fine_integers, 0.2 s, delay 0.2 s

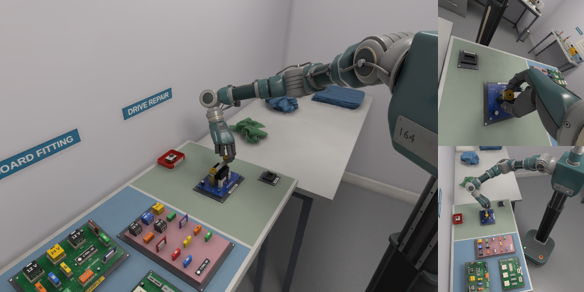R 308 -515 103, 0 0 -100, -20 98 0, 32, tips 15 23 124, 24 70 126, 7 71 125, -10 40 66, -21 39 60. Base. Camera 542 304 681, -21 -82 -53, -97 24 1
30762,-51456,10253,3127,-31210,59,3211,1514,2332,12406,2378,7037,12583,672,7050,12508,-982,4016,6607,-2140,3874,5974,0,0,0

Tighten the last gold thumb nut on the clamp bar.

30747,-51441,10265,3110,-31216,67,2124,1524,2871,12406,2391,6564,12531,672,6552,12508,-985,4020,6558,-2120,3871,5985,1,-4,-1
